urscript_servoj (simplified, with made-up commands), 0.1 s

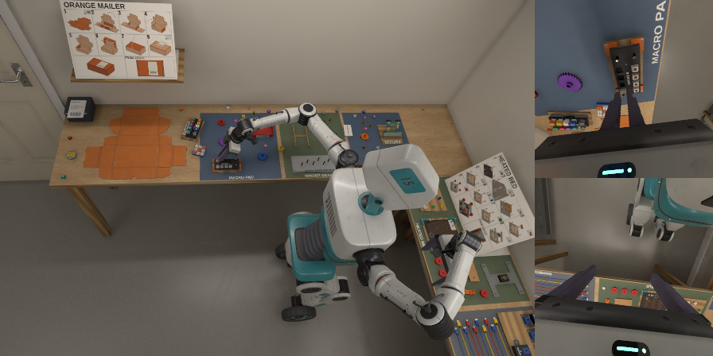R joints -11 136 45 120 -38 86 -128, 303 -217 1064, 0 0 -100, 0 100 0, 128. L joints 96 113 83 86 -79 -68 -20, -490 438 864, -42 0 -91, 0 -100 0, 14. Torso joints 275. Base. Camera -496 -582 2394, 13 50 -86, 99 -8 10
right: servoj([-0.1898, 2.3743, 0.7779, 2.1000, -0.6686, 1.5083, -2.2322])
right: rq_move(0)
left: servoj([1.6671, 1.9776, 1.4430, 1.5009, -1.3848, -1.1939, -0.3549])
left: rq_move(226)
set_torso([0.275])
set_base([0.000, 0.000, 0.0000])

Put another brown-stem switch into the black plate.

left: servoj([1.6804, 1.9806, 1.4507, 1.5018, -1.3710, -1.1804, -0.3614])
left: rq_move(254)
